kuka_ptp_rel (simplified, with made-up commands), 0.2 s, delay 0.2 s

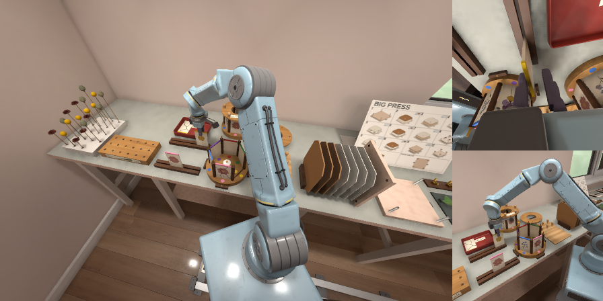R joints 6 42 27 87 -39 65 -49, 623 101 914, 1 0 -100, 85 -52 0, 22. Torso joints 472. Base. Head -18 49. Camera 14 161 1457, 63 -20 -75, -31 -95 0

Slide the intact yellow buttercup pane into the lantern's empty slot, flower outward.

PTP_REL {A1 0.01, A2 0.05, A3 0.00, A4 -0.06, A5 -0.01, A6 0.01, A7 -0.06}
GRIP(0.0)
